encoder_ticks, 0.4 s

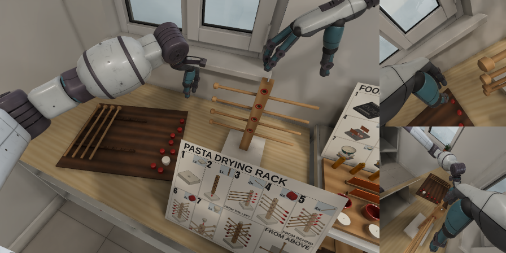R joints 108 45 -69 94 113 -81 -44, 704 -122 424, 0 0 -100, -6 100 0, 119, tips 21 -13 152, 30 130 153, 6 131 154. L joints 81 45 -57 104 47 -81 45, 776 199 225, -7 2 -100, -100 6 7, 22, tips 21 -37 153, 33 -80 155, 9 -79 154. Torso joints 483. Base. Head 17 48. Camera 190 23 685, 64 19 -74, 29 -96 0
3278,2557,1260,3112,3338,1129,1552,119,21,-13,152,30,130,153,6,131,154,2970,2565,1403,3232,2582,1126,2561,22,21,-37,153,33,-80,155,9,-79,154,483,0,0,2048,2237,2592

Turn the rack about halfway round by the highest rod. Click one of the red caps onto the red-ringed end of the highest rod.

3251,2468,1255,3052,3364,1065,1399,119,21,-13,152,30,130,154,5,131,154,2874,2579,1387,3177,2491,1272,2573,23,21,-36,153,33,-80,155,9,-80,154,483,0,0,2048,2237,2592
